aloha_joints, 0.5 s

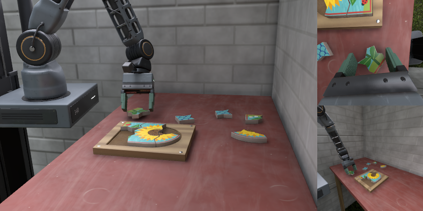R joints -7 24 133 125 -40 143, 387 -61 897, 1 -53 -85, -100 -3 0, 74. Torso joints 519. Camera 563 -967 1176, -12 95 -29, 99 11 -3
[-0.119, 0.427, 2.316, 2.188, -0.703, 2.497, 0.79, 0.519]

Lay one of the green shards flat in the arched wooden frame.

[0.138, 0.276, 2.392, 1.959, -0.556, 2.229, 0.68, 0.519]
